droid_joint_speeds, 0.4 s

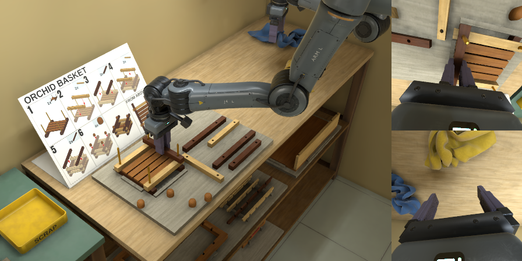R joints -11 -2 20 114 8 -103 -28, 335 -375 174, 0 0 -100, 0 100 0, 94. L joints 11 3 8 72 -16 -84 -8, 489 307 68, 0 0 -100, 26 97 0, 17. Torso joints 630. Base. Camera -20 1189 958, 32 -71 -63, -91 -41 0

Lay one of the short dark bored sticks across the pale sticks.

[0.00, 0.00, 0.00, 0.00, 0.00, 0.00, 0.00, 0.00, 0.00, 0.00, 0.00, 0.00, 0.00, 0.00, 0.00, 0.68, 0.000, 0.000, 0.000, 0.000]
